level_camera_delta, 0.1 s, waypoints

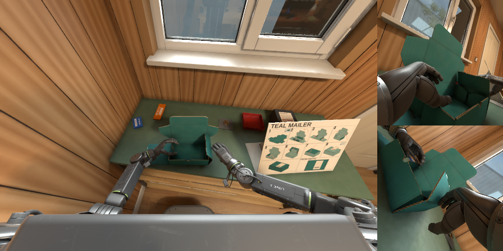R 148 650 297, -11 80 59, -57 -53 63, 46, tips 13 10 104, 17 68 105, 3 69 105, -11 70 102, -23 72 92. L -70 642 317, 96 27 -2, -16 50 -85, 39, tips 14 -13 105, 18 -65 106, 3 -65 105, -10 -66 102, -22 -67 92. Base. Head 0 54. Camera 720, 0 81 59, 100 0 0

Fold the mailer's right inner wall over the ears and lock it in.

R488493506513489499501t500500500i501502500m500500500r500500500l500500500 L500507498499500498508t492508499i500500500l495503500 B500500500 E500500
